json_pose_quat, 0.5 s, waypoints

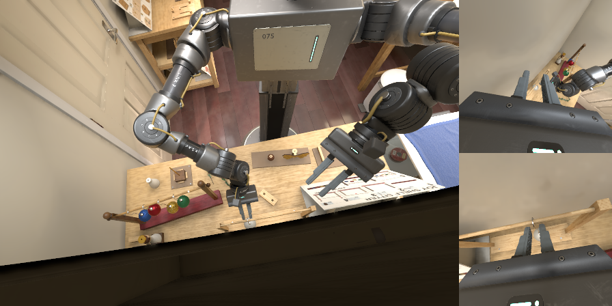R 613 -122 232, 64 17 -75, 26 -97 0, 17. L 574 58 610, 58 -58 -58, -70 -71 0, 26. Base. Camera 700 -60 1104, -36 -16 -92, -9 99 -14
{"right": {"position": [0.613, -0.122, 0.232], "rotation": [0.046, -0.926, -0.123, -0.353], "gripper": 0.017}, "left": {"position": [0.574, 0.058, 0.610], "rotation": [0.176, 0.821, -0.338, 0.425], "gripper": 0.026}, "base": [0.000, 0.000, 0.000]}

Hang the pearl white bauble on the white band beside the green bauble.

{"right": {"position": [0.613, -0.122, 0.234], "gripper": 0.000}}
